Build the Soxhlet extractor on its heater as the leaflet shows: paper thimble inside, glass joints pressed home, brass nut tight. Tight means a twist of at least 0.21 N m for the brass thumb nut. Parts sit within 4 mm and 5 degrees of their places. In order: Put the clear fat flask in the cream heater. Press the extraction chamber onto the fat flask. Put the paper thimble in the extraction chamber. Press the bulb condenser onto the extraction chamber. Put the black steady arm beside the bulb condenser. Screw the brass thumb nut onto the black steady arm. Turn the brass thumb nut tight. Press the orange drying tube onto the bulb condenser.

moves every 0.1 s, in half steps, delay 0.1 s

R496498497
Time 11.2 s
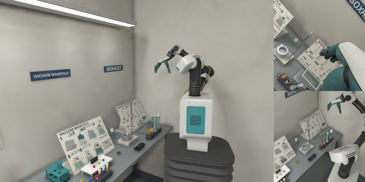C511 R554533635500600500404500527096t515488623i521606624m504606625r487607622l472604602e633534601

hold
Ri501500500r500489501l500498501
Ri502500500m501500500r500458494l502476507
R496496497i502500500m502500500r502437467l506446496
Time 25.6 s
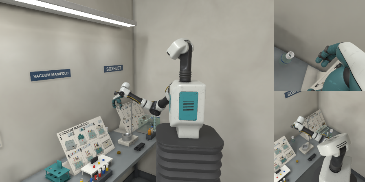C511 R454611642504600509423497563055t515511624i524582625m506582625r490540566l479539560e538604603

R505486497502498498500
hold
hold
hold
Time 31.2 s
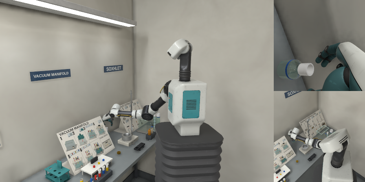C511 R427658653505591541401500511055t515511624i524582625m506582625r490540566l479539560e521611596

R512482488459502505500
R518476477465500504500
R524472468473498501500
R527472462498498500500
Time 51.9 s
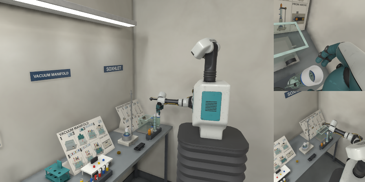C511 R551643688500600500493500600055t515512624i524582625m506582626r490540566l478539560e616597610

R501510496t500504500i500495500m500495500
Rt500504500i500495500m500495500
Rt500504500i500495500m500494500
Rt500504500i500495500m500494500
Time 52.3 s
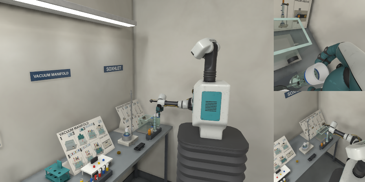C511 R551646688500600500492500600045t515516624i524576625m506576626r490540566l478539560e616598610

Rt500504500i500495500m500494500
Rt500504500i500495500m500494500
Rt500499500i500501500m500494500
Rt500506499i500498499m500497498
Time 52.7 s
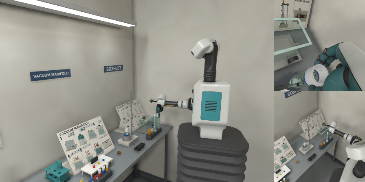C511 R551646688500600500492500600036t515519624i524571625m506569626r490540566l478539560e616598610

Rt501519496i499492498m500493497r500500498l501500498
Rt502529492i498487497m500489495r500500497l501500497
Rt502522495i499490498m500490497r500500497
Rt502522495i499488497m500489496r500500497l501500497
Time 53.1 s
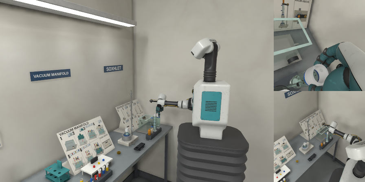C511 R551646688500600500492500600033t515521624i524570625m506568625r490540565l479539558e616598610

Rm500488496r500500497
Rt502523494i498487497r500500497l500500498
R500484498t502524493r500500497l500500498
R500462498t502525493m499488495l500500498
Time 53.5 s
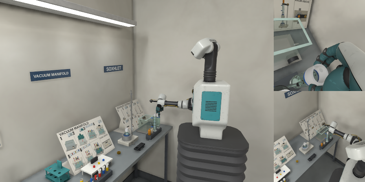C511 R551646688500600500492500600032t515521624i524570625m506568625r490540561l479539555e616598610

R503438496500500498500t502526493i498487497m499487495r500501497l500501498
R510420492501502492500l500501498
R513416472501500484500t503529491i498485496m500486494
R516418442501500474500t503531490i498484495m500485494r500501499l500501499
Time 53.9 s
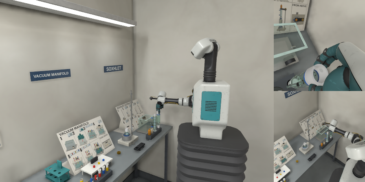C511 R552637687502600500493500600032t515521624i524570625m506568625r490540558l479540553e619592613

R511432413499500469500l500501499
R499444392497500473500r499501499
R479458387497498483500
R459466387497494495500
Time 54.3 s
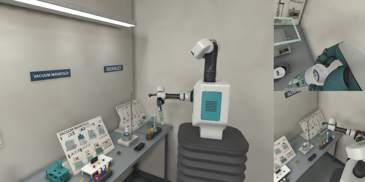C511 R554625674518598500493501600032t515522624i524569625m506568625r490541557l478541551e622584616

R439474396497492506500r500502499
R423478407500492514500
R409480417500490520500
R401482426502490521500
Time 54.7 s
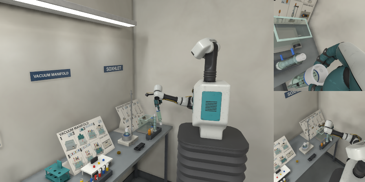C511 R544619655517599500489502599032t515522624i524569625m506568625r490543556l478542551e612599609

R398480431503492519500
R396480431501494516500
R398476433502496513500
R400472434503498509500
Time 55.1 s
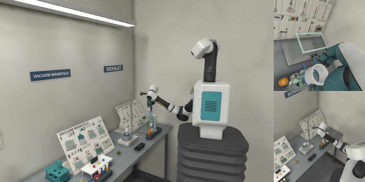C511 R523616641503600502483498599032t515522624i524569625m506568625r490543556l478542551e582616590

R400470434501500504500
R400466434500502502500
R399466438500504502500
R396464445500506500500
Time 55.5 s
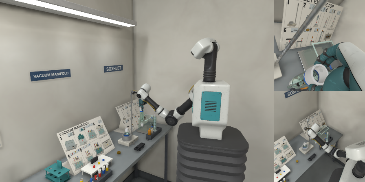C511 R506611631500600503483498598032t515522624i524569625m506568625r490543556l478542551e564615577

R393466461500506500500
R388470480498506500500
R402484505496508499500
R424506529494508501500
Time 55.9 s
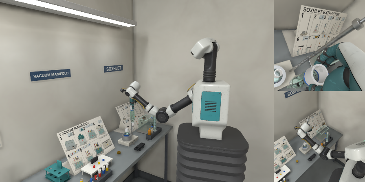C511 R483605623501600502487499599032t515522624i524569625m506568625r490543556l478542551e542600565

R455524535496508501500
R481534525498504502500
R497530508
hold
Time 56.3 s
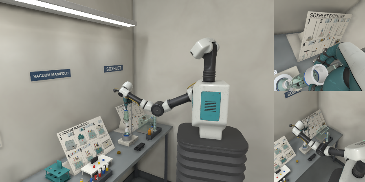C511 R474609628501600499491502600032t515522624i524569625m506568625r490543556l478542551e539594567

hold
R503496496
hold
hold
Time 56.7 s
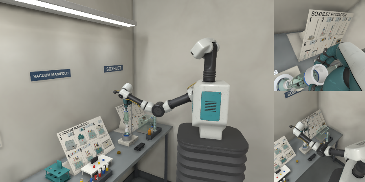C511 R474612629501600499491501600032t515522624i524569625m506568625r490543556l478542551e540595567

hold
R504502499499500504500
R504508499497500506500
hold
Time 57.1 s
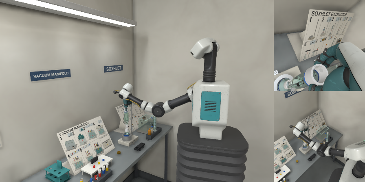C511 R474612629500600498491502600032t515522624i524569625m506568625r490543556l478542551e540596568

hold
R503496496
hold
hold
hold
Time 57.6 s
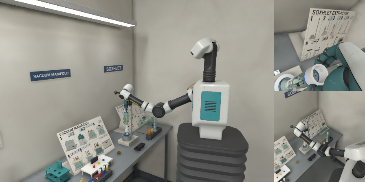C511 R474613629499600497491503600032t515522624i524569625m506568625r490543556l478542551e541597568

hold
R500500498
R498502498
R499504496
R499504496
R501506496
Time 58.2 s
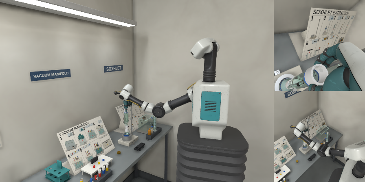C511 R474614629499600497491503600032t515522624i524569625m506568625r490543556l478542551e541597568

R502506498
R503506496
R502504498
Rm499486495
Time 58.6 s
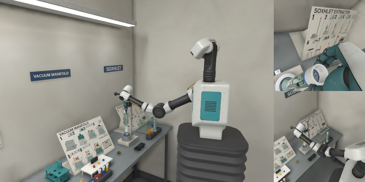C511 R474616629499600497491503600032t515522624i524569625m506568625r490543556l478542551e542598568

hold
hold
R503496496
R503500496
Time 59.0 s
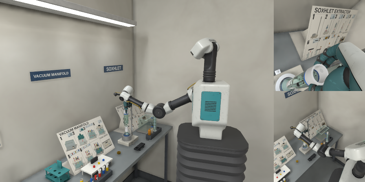C511 R474617629499600497491503600032t515522624i523570625m505568625r490543556l478542551e542598568

R503504496
R501508496
R501510496
R501510496
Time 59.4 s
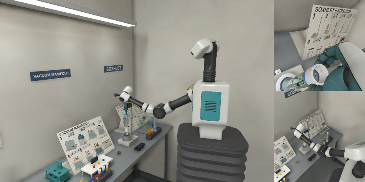C511 R474619629499600497491503600032t515522624i523570625m505568625r490543556l478542551e542599567

R502510498
R502508498t502530490
R502508498
R503508496
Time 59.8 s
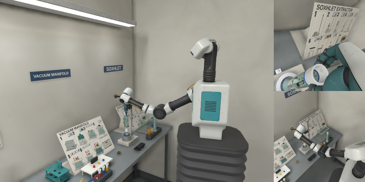C511 R474621629499600497491503600032t515522624i523570625m505568625r490543556l478542551e543600567

R503512496
R503516496
R500520498
R500524498
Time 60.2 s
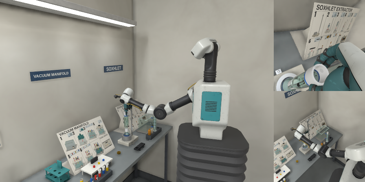C511 R474622629498600498491502600032t514522624i523569625m505568625r490543556l478542551e543600567

R501528496
R503532496
R503534496
R498498500500500500500
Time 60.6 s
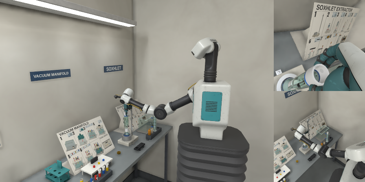C511 R474622629497600498491501600032t514521624i523569625m505567625r490543556l478542551e543600567

R498498498498500498500
hold
Rm501486494
hold
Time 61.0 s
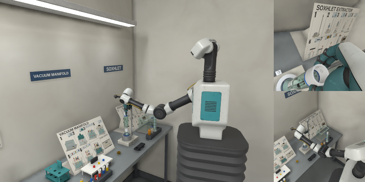C511 R473622630498600498491502600032t514521624i523569625m505567625r490543556l478542551e543600567

hold
hold
R500496498500500500500
hold
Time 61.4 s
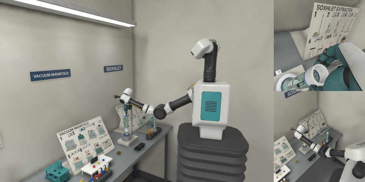C511 R474622629498600498491502600032t514521624i524568625m506567625r490543556l478542551e543600567

hold
hold
R503496496
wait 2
Rt504531490i498486496
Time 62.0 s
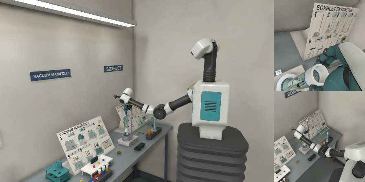C511 R474622629498600498491502600032t514521624i524568625m506567625r490543556l478542551e543600567

hold
Rt503526493i499488497m499489496
R503498496t501510498i500495499m500496498
R503500494t500499500i500501500m500501500
Rt499497500i499503500m500503500
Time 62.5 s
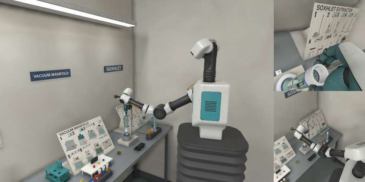C511 R474622629498600498491502600033t515520624i524569625m506568625r490543556l478542551e543600567

R503500494498498498500t500496500i499505500m500505500
Rt500491500i500512500m500513500r500499502l500499503
Rt501494500i500509500r500498506
R500492498t501497500m500506500r500499505l501497504
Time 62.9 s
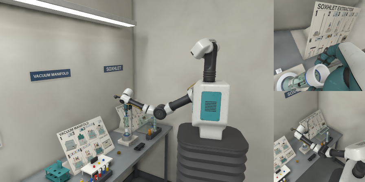C511 R474622629499600497490503599050t514513624i523578625m506577625r490542557l478541553e543600567

R503488496t501501500r500499503l501499505
R503476496r500498504l500500503
R503468496l500501503
R500460498r500499503l500500502
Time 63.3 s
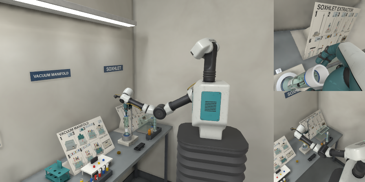C511 R474621629499600497490503599053t515512624i523581625m506581625r490540562l478539557e543600567

R500462498
R500472498r500501501
Rr500501501
R503494496
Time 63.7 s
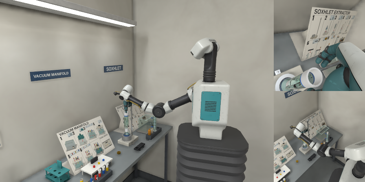C511 R474615629499600497490503599053t515513624i523581625m506581625r490539565l478539559e541597568

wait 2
Ri500501501
Rt500495501i499507502m499491497
Rt500486501i496515501m499475483
Rt500480500i494518499m499468465
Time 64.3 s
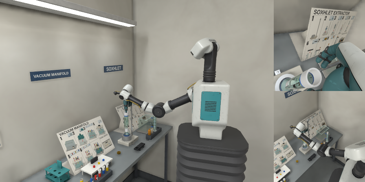C511 R474615629499600497490503599057t515506625i522589627m505568619r490540566l478539559e541597568

Rt500481498i494516497m500477460
Rm501489473
Ri498504499
Rm501498493
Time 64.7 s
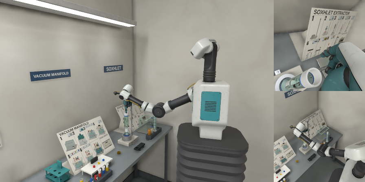C511 R474615629499600497490503599071t515489623i516605624m506544580r490540566l478539559e541597568

Ri499500500
R505492493502496500500t500510501i499491501m500500497
R513484482504488501500t500512501i500488501
R529476473506478501500t500514501i500486501
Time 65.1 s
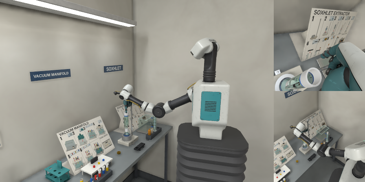C511 R474614628499600498489502599062t515494624i515599625m506543574r490540566l478539559e541597568

R549470464508468501500t500512500i500488500
R566476469508462499500t500513500i500488500
R582490482508458499500t500512500i500489500
R591512504506456499500t500503500i500498500
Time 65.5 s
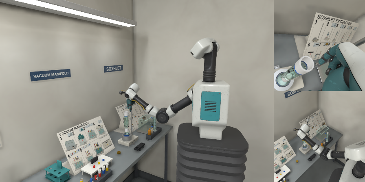C511 R483610623498600503469497595038t515510624i515582626m506543574r490540566l478539559e548607566

R590536522505456497500t501511499i501490499m500500498r500500499l501500499
R583554537503456496500t500502500i500497500m500501500r500500501l501500500
R577566550503456494500t500503500m500500501
R574570555503456492500t500506499i500494499m500499500r500500499
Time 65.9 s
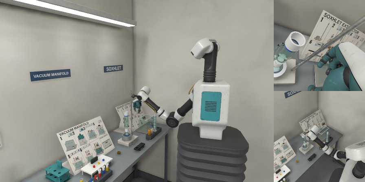C511 R499618628499600506443495582027t515517624i516575625m506544574r490540566l479539559e568619575

R571570557506458491500t500501500i499500500m500499500r499500500
R569572559508458491500r499500500
R567570558510460492500m500501500r500500501
R565572558512460490500
